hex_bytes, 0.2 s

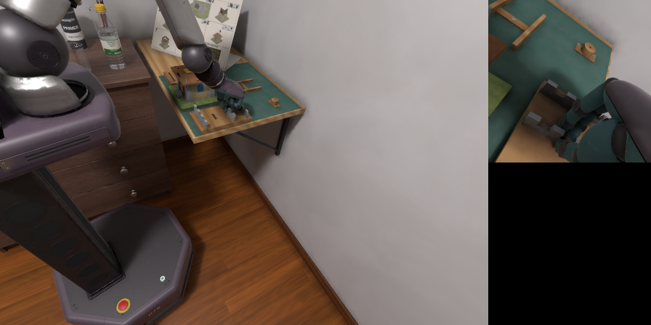R -15 466 693, -4 100 8, 87 0 49, 2, tips 15 37 124, 24 54 126, 6 54 125, -10 40 62, -21 39 56. Base. Camera 1293, 6 73 68, 100 -9 0

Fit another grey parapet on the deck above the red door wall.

80A7F8750800800800FFF8008008008008008008008008008017FF7ED80D80D7FB800800800
